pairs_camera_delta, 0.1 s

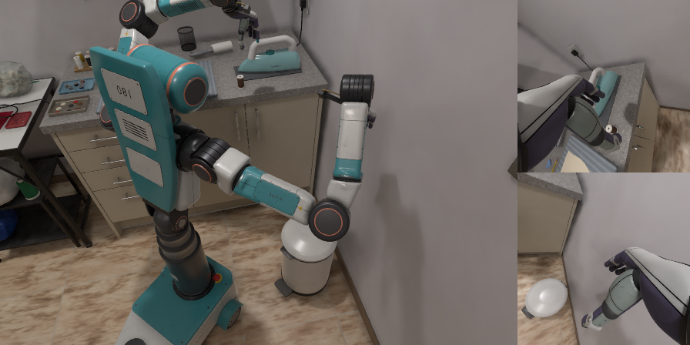R 270 -115 964, -6 75 66, 57 -52 64, 93, tips 15 -10 122, 21 103 119, 4 105 123, -13 105 119, -28 101 98. L -34 -474 1156, 5 70 71, -55 61 -56, 76, tips 15 -4 122, 21 -94 122, 4 -95 123, -12 -93 120, -28 -93 103. Camera 1603, -5 -70 -71

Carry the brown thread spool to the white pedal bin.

R: position x=-15 y=+31 z=+39 rotation rx=-1.6 ry=-1.1 rz=+2.6 | L: position x=-15 y=+7 z=+45 rotation rx=+0.4 ry=-0.3 rz=+0.2 grip=-5 thumb thumb_x=+0 thumb_y=-2 thumb_z=+0 index index_x=+0 index_y=+4 index_z=+1 middle middle_x=+0 middle_y=+5 middle_z=+0 ring ring_x=+0 ring_y=+3 ring_z=+0 little little_x=+0 little_y=+3 little_z=+1
